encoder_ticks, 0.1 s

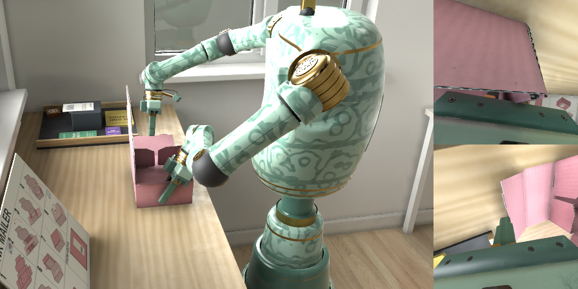R joints 58 56 -76 75 112 -74 22, 476 -361 56, 5 29 -96, -21 94 27, 0. L joints 52 8 -95 91 57 -121 144, 408 29 32, 52 27 -81, -27 95 14, 21. Torso joints 431. Base. Camera 298 1285 839, -3 -89 -45, -100 2 4
2707,2684,1181,2906,3322,1211,2297,0,2636,2138,963,3089,2701,673,3686,21,431,0,0,2048

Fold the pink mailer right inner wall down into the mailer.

2699,2676,1184,2879,3422,1220,2220,0,2631,2124,956,3061,2688,672,3695,20,431,0,0,2048
